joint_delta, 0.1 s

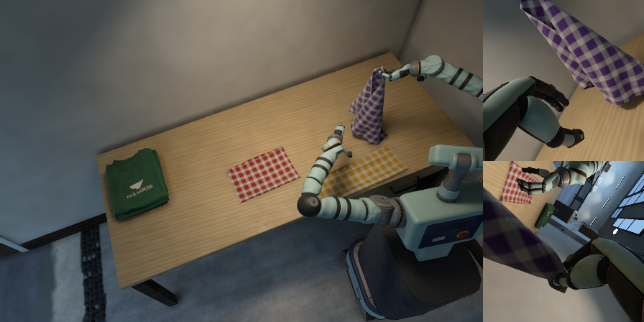R joints 146 43 -113 63 4 40 31, 646 73 1259, 81 50 -31, -53 85 0, 0, tips 12 36 105, 18 41 105, 2 42 107. L joints 71 109 -49 128 90 -29 36, 520 261 1020, 37 -22 -90, -78 44 -43, 40, tips 13 -13 104, 18 -66 105, 4 -66 105. Torso joints 150. Base. Camera -332 757 2394, 51 -1 -86, -18 -98 -9

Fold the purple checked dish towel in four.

R499500501501501499499500t505533482i497481489m503485491 L308489701490507490500500t500501500i500499500m500500500 T501 B500500500
